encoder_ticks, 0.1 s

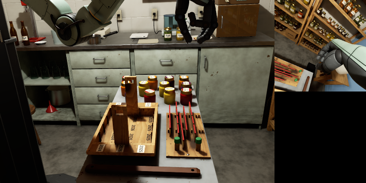R joints 4 46 88 10 -96 -12, 792 5 390, 3 0 -100, 98 21 3, 12, tips 20 39 148, 30 70 149, 8 71 149, -13 49 79. Torso joints 749. Base. Camera 952 -715 531, -40 83 -38, 91 42 -5
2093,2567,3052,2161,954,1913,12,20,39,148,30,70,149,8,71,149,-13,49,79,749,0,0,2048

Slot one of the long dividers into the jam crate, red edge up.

2043,2550,3087,2148,944,1937,6,20,47,146,30,68,148,8,69,148,-13,49,78,749,0,0,2048
